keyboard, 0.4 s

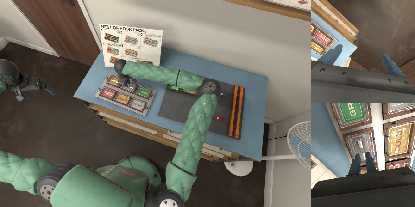R -183 952 530, 0 100 0, -38 1 -93, 16. L -571 709 332, 0 100 0, -98 0 -17, 110. Base. Camera 1000, 2 93 37, 100 -2 0

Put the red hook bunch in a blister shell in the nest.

R> d59 r45 s23 q1 z8
